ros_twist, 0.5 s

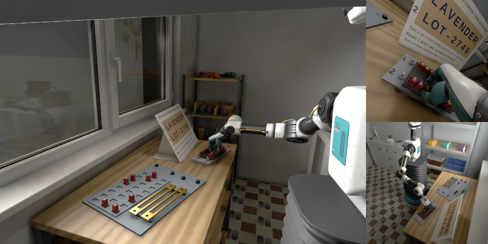R 458 -643 43, 1 0 -100, 92 -38 1, 5, tips 15 32 124, 16 59 126, 6 44 70, -10 41 62, -21 40 56. Base. Camera 346 625 544, 22 -94 -25, -97 -24 2

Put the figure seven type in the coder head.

twist: {linear: {x: 0.000, y: -0.001, z: 0.011}, angular: {x: 0.00, y: 0.00, z: 0.00}}
gripper: {position: 0.012}
thumb: {thumb_x: 0.000, thumb_y: -0.024, thumb_z: 0.002}
index: {index_x: -0.002, index_y: 0.027, index_z: 0.002}
middle: {middle_x: 0.000, middle_y: 0.000, middle_z: 0.000}
ring: {ring_x: 0.000, ring_y: 0.000, ring_z: 0.000}
little: {little_x: 0.000, little_y: 0.000, little_z: 0.000}
cmd_vel: {linear: {x: 0.000, y: 0.000}, angular: {z: 0.000}}
